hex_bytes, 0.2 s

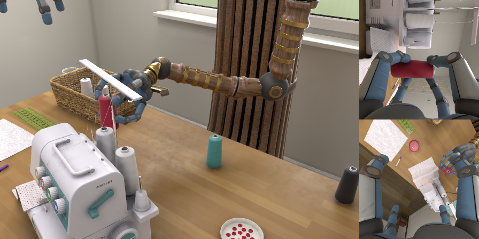R -410 187 899, 0 100 0, 78 0 -62, 195, tips 0 -110 179, 109 0 179, 0 109 179, -109 0 179. L -214 466 898, -52 11 -85, 56 -70 -43, 67, tips 0 41 178, 45 1 178, -1 -45 178, -42 -1 178. Camera 1457, 0 50 87, 100 0 0

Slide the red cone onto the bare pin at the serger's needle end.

80080080080080080000080080080080080080080080080080080080065994D94B7B18427FCBBE800800800800800800800800800800800800
